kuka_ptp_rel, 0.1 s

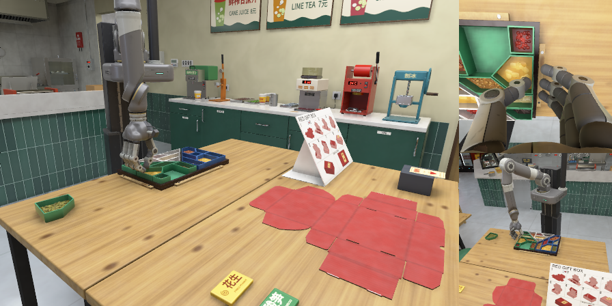R joints 18 56 2 127 15 -4 43, 413 -92 78, 2 1 -100, 31 -95 -1, 15, tips 0 -20 176, 30 18 178, 0 18 178, -30 18 178. Torso joints 976. Base. Camera 1491 -424 448, -79 55 -28, 56 83 2

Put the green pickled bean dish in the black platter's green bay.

PTP_REL {A1 2.05, A2 -0.57, A3 -0.25, A4 -0.81, A5 1.00, A6 1.70, A7 0.91}
GRIP(15.8)
